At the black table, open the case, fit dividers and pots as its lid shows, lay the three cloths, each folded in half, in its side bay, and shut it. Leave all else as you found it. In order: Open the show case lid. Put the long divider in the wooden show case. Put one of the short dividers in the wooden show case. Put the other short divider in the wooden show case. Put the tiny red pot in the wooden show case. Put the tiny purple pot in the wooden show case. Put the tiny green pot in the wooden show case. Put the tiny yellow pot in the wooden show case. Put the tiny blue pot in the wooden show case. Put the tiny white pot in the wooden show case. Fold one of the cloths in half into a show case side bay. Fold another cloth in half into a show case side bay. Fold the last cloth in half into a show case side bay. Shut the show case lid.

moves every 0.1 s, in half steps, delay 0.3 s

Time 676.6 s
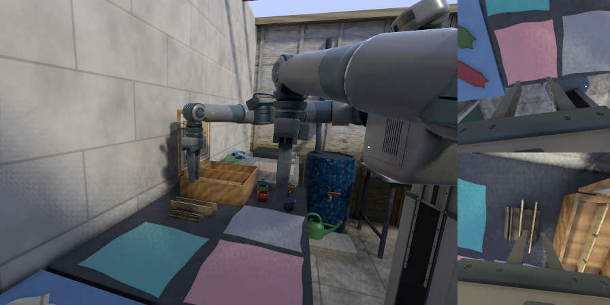C511 R469574470501600500530500595028e539505521 L534549376500600500530500595059e558494295

R492592489
R498584496
R501570502
R503552501
R503532501
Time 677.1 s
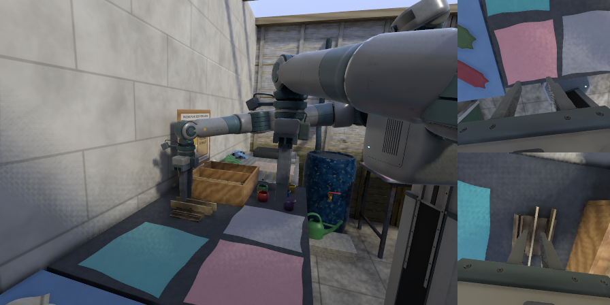C511 R464592462501600500530500595028e536514506 L534549376500600500530500595059e558494295

R503514501
hold
hold
hold
hold
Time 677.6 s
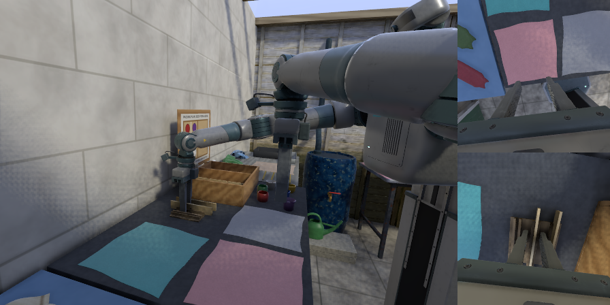C511 R464601462500600500530500595028e537519504 L534549376500600500530500595059e558494295

hold
R504498503
R505496504
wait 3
R503498501
hold
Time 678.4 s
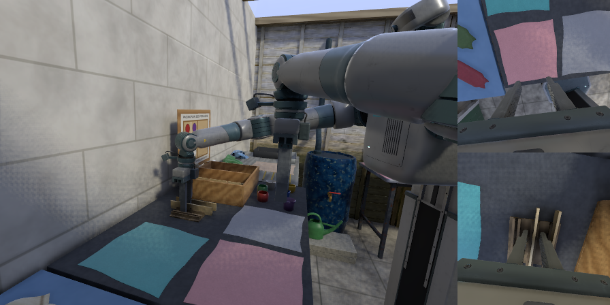C511 R464601462500600500530500595028e537519504 L534549376501600500530500595059e558494295

R503496501500500500492
R503490501
R501482502500498500500
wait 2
R503494501
hold
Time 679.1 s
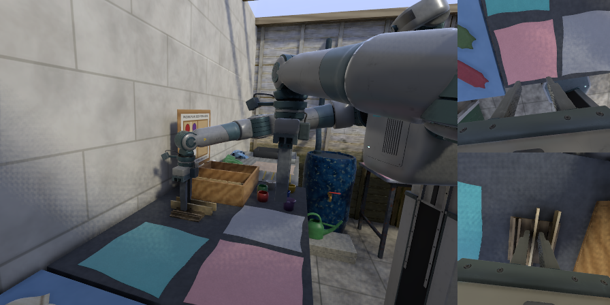C511 R464600462500600500530500595020e537519504 L534549376501600500530500595059e558494295

hold
hold
R504498503500500500480
hold
hold
hold
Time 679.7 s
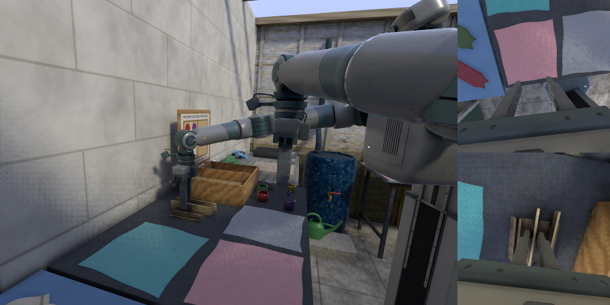C511 R464599462500600500530500596020e537518504 L534549376501600500530500595059e558494295

hold
R503498501
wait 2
R503480501
R503460501
R504434503
R509420504498504501500
R518410508498512501500
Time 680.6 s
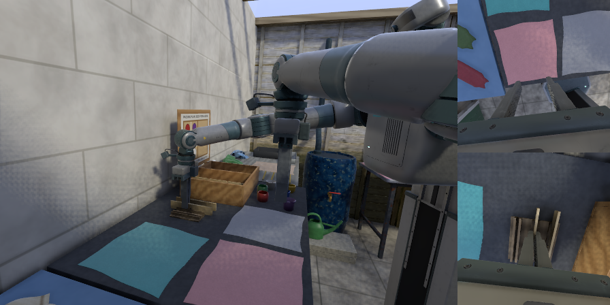C511 R464598462500600500530500596004e537518504 L534549376501600500530500595059e558494295

R527406512500522500500
R536410524499530498500
R540418533499536498500
R538436541499540498500
R532456546499544498500
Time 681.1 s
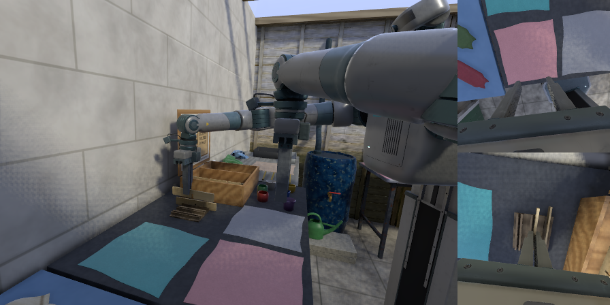C511 R465584463499600500533500594004e537510511 L534549376501600500530500595059e558494295

R526476552499546498500
R523486558500548500500
R521492564500548500500
R520496566500548500500
R521498568499548498500
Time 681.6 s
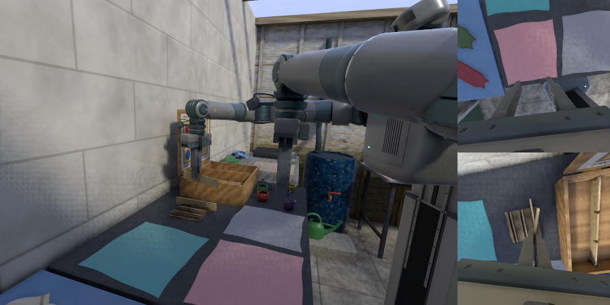C511 R472571470500600500558500581004e540504524 L534549376501600500530500595059e558494295

R521498568499548498500
R521496568500548500500
R521496568500548500500
R521496568500546500500
R522498565499546498500
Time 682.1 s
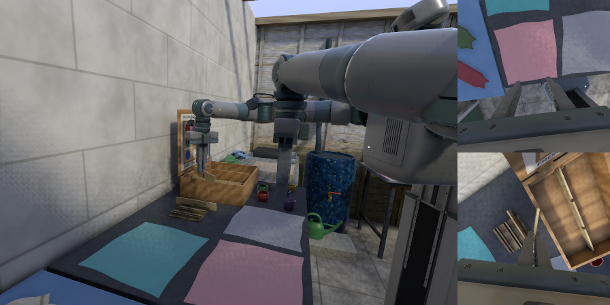C511 R476570484500600500585500553004e545504536 L534549376501600500530500595059e558494295

R522498565500548500500
R520498566500548500500
R521498568500548500500
R521498568500548500500
R519498565500548500500
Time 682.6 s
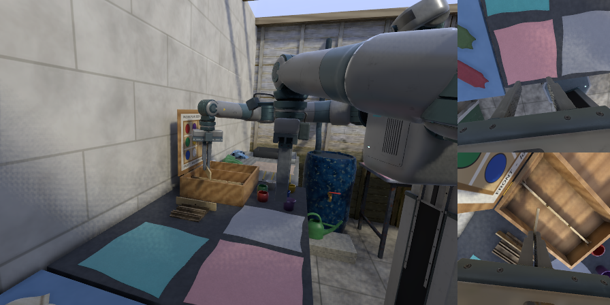C511 R480569498500600500598500521004e551504547 L534549376501600500530500595059e558494295

R517502564500546500500
R510512561500538500500
R505524554500530500500
R500528546500522500500
R496528534500514500500
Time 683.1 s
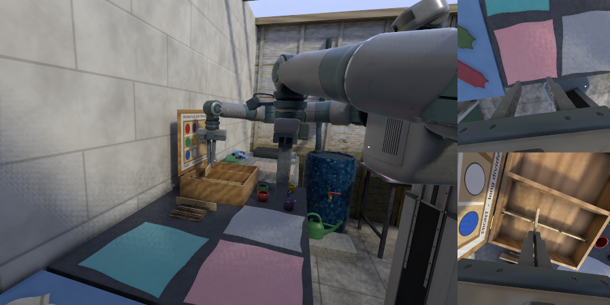C511 R484569511499600500599501490004e558505556 L534549376501600500530500595059e558494295

R497518520500508500500
R499508510
hold
hold
hold
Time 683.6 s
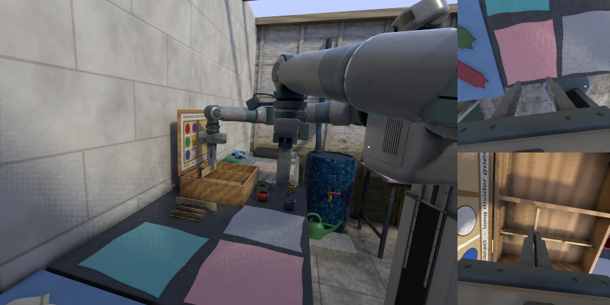C511 R484575521500600499596500471004e561507559 L534549376501600500530500595059e558494295

hold
R502498499
R501498497
hold
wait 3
R502500499
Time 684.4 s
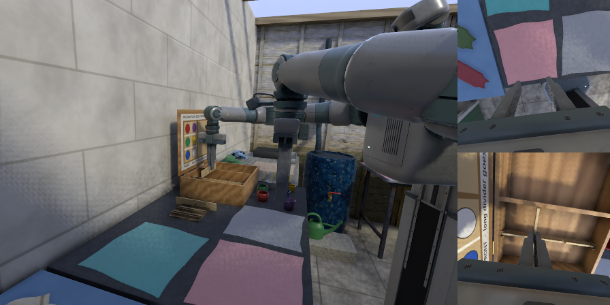C511 R483575522500600500595500470004e561508559 L534549376501600500530500595059e558494295

R504502500
R504506500500502500500
R503508501
R503510501
R502512499
R502512499
R502512499
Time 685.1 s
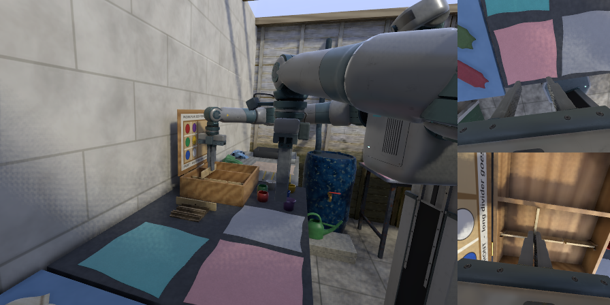C511 R483577522500600499595500469004e561508559 L534549376501600500530500595059e558494295

R503512501
R503512501
R502512499
R502510499
R502510499
